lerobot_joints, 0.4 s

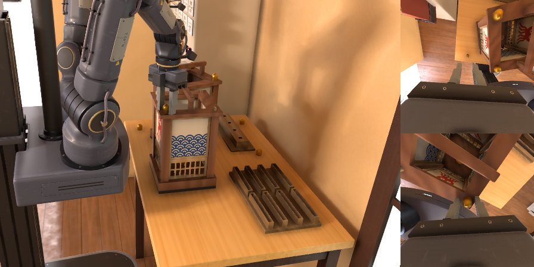R joints -21 13 18 126 -23 58 24, 285 -77 286, -1 -1 -100, 50 -87 0, 36. L joints -42 9 -66 100 -11 68 -21, 375 383 348, 1 0 -100, -1 -100 0, 26. Torso joints 549. Base. Camera -10 -1144 756, 32 84 -44, 94 -32 6
{"right_j1.pos": -21.0, "right_j2.pos": 13.0, "right_j3.pos": 17.7, "right_j4.pos": 125.7, "right_j5.pos": -23.3, "right_j6.pos": 57.6, "right_j7.pos": 24.2, "right_grip.pos": 32, "left_j1.pos": -42.2, "left_j2.pos": 8.8, "left_j3.pos": -66.3, "left_j4.pos": 100.2, "left_j5.pos": -11.0, "left_j6.pos": 68.1, "left_j7.pos": -20.7, "left_grip.pos": 24, "t1.pos": 549.3, "forward.pos": 0.0, "left.pos": 0.0, "turn_left.pos": 0.0}

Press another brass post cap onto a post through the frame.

{"right_j1.pos": -21.0, "right_j2.pos": 12.5, "right_j3.pos": 17.9, "right_j4.pos": 125.3, "right_j5.pos": -22.8, "right_j6.pos": 58.6, "right_j7.pos": 23.9, "right_grip.pos": 33, "left_j1.pos": -28.7, "left_j2.pos": 16.1, "left_j3.pos": -61.5, "left_j4.pos": 114.5, "left_j5.pos": -4.3, "left_j6.pos": 46.8, "left_j7.pos": -31.6, "left_grip.pos": 37, "t1.pos": 549.3, "forward.pos": 0.1, "left.pos": 0.0, "turn_left.pos": 0.0}
